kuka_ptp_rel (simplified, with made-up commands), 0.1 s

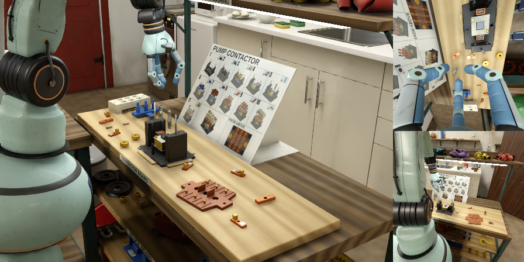R joints -22 3 124 -16 39 -111, 374 117 211, 17 -7 -98, -79 59 -18, 33, tips 0 -29 147, 19 11 147, -19 11 147. Torso joints 283. Base. Camera -238 -1069 589, 48 79 -37, 86 -52 0

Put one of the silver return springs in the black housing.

PTP_REL {A1 -0.59, A2 1.23, A3 -1.37, A4 0.80, A5 -0.11, A6 0.28}
GRIP(25.7)
SET_thumb({thumb_x 0.0, thumb_y -7.0, thumb_z -1.0})
SET_index({index_x -2.1, index_y -1.0, index_z -1.0})
SET_middle({middle_x 0.6, middle_y -0.5, middle_z -1.0})
